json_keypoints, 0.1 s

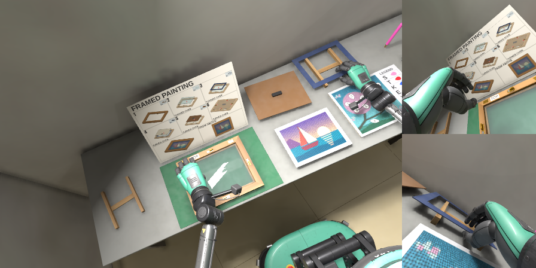R 751 -381 23, 69 0 -73, 73 0 69, 17, tips 15 32 124, 21 64 125, 4 64 125, -12 65 122, -28 67 109. L 577 364 166, 47 4 -88, -88 -8 -47, 20, tips 15 -29 125, 21 -64 125, 4 -64 125, -12 -65 121, -27 -67 109. Base. Camera 303 310 1009, 42 -2 -91, -37 -92 -15
{"right": {"points": [668.1, -381.0, 109.5, 737.3, -381.0, 9.8, 764.1, -381.1, 35.3], "thumb": [15.4, 32.2, 123.6], "index": [20.9, 64.2, 125.3], "middle": [4.1, 64.0, 125.5], "ring": [-12.3, 64.7, 121.7], "little": [-27.5, 67.0, 109.4]}, "left": {"points": [521.2, 359.4, 271.5, 559.7, 362.2, 156.1, 595.1, 365.6, 175.0], "thumb": [15.3, -29.1, 124.7], "index": [21.0, -64.5, 125.2], "middle": [4.0, -64.3, 125.3], "ring": [-12.1, -64.9, 121.3], "little": [-27.4, -67.3, 109.3]}, "base": [0.0, 0.0, 0.000]}

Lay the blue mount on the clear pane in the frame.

{"right": {"points": [668.0, -381.8, 106.5, 736.9, -382.5, 6.3, 765.8, -382.4, 34.2], "thumb": [15.2, 28.5, 124.9], "index": [20.9, 64.5, 125.1], "middle": [4.1, 64.1, 125.8], "little": [-27.5, 67.4, 109.6]}, "left": {"points": [521.5, 359.3, 271.4, 560.0, 362.2, 156.0, 595.4, 365.6, 174.9], "thumb": [15.4, -29.1, 124.7], "middle": [4.0, -64.4, 125.3], "ring": [-12.1, -65.7, 121.4], "little": [-27.4, -67.4, 109.3]}, "base": [0.1, -0.2, -0.001]}
